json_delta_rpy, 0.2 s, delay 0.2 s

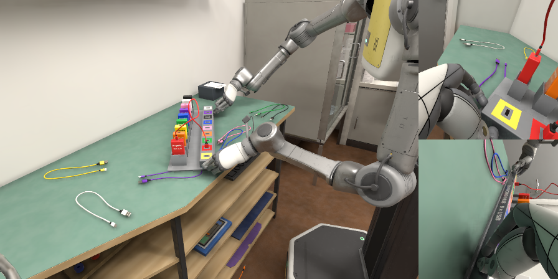R 688 -295 849, 74 20 -64, -26 97 0, 0, tips 17 40 134, 17 62 136, 7 47 80, -11 44 71. L 588 152 842, 67 -38 -64, -49 -87 1, 21, tips 15 -24 122, 17 -77 123, 7 -47 80, -11 -44 71. Base. Camera 342 917 1373, 27 -84 -48, -96 -28 -4

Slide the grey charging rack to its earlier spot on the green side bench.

{"right": {"position": {"x": 2.4, "y": -3.0, "z": 0.0}, "rotation": {"roll": 0.0, "pitch": 0.0, "yaw": -0.8}}, "left": {"position": {"x": 8.5, "y": -1.2, "z": 0.7}, "rotation": {"roll": -0.1, "pitch": 0.2, "yaw": -0.8}, "grip": 0.06}}
